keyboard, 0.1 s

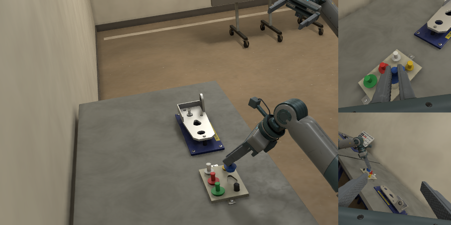R 394 480 1732, -67 7 -74, -70 -38 60, 128. L 94 736 1168, -62 70 36, 50 0 87, 14. Base. Camera 817, -5 43 90, 99 12 0

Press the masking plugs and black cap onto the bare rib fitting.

L> a5 r6 w22 x14
